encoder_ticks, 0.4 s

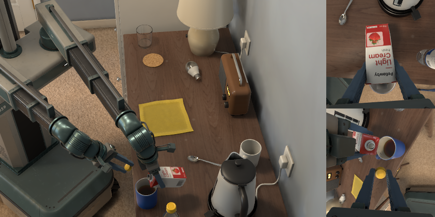R joints 5 73 83 35 -74 -164, 683 -95 935, 32 52 -79, -33 -72 -61, 26. L joints -20 166 176 -15 -86 -105, 784 -35 893, 15 21 -97, 81 -59 0, 54. Torso joints 634. Camera 1425 -798 2302, -44 53 -73, 77 63 0
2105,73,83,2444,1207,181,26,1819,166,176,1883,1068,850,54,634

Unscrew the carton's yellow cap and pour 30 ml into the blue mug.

2105,72,83,2441,1210,178,0,1817,166,176,1877,1067,852,52,633
